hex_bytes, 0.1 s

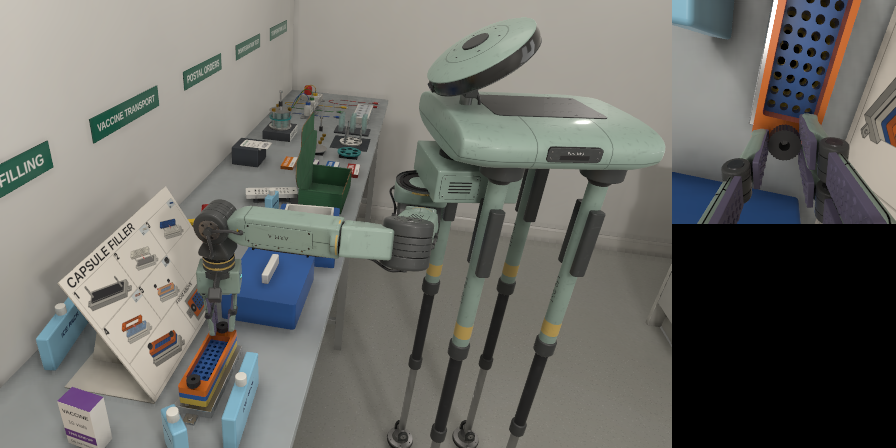R -197 730 866, 0 100 0, -100 0 -7, 24. Base. Camera 820, 3 48 88, 100 -6 0

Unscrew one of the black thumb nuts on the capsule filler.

8007FB7FE8007FE528E00800800800
